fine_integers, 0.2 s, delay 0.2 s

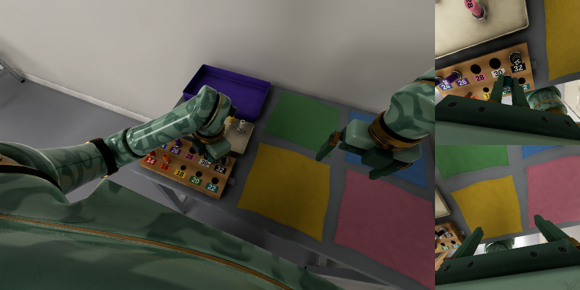R 412 -181 182, 0 0 -100, -1 -100 0, 110. L 347 142 91, 0 1 -100, -50 -87 0, 18. Base. Camera 122 27 578, 48 20 -86, 39 -92 0
41161,-18131,18175,31379,-119,-7,11000,34685,14246,9104,-30308,8069,63,1760,0,0,0

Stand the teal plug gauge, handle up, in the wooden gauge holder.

41162,-18137,18175,31380,-118,-2,11000,30953,11516,8315,-30347,8085,127,1463,-8,6,0
